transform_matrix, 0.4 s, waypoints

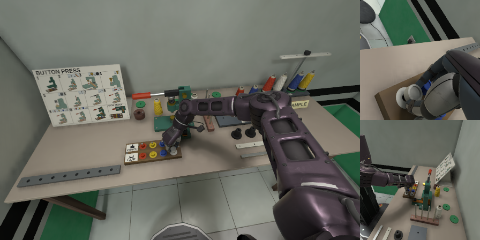R 457 -27 49, 0 -1 -100, -50 86 -1, 11, tips 13 22 104, 13 55 105, 5 38 52, -9 35 47, -18 35 43. Base. Camera 130 -13 601, 66 -9 -75, -14 -99 0
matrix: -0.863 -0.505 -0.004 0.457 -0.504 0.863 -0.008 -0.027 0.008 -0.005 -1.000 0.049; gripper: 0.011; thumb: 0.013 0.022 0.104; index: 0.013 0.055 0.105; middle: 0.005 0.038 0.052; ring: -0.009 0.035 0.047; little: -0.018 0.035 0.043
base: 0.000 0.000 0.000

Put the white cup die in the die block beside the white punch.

matrix: -0.863 -0.504 -0.004 0.458 -0.504 0.863 0.001 -0.028 0.002 0.003 -1.000 0.040; gripper: 0.000; thumb: 0.015 0.032 0.101; index: 0.015 0.045 0.102
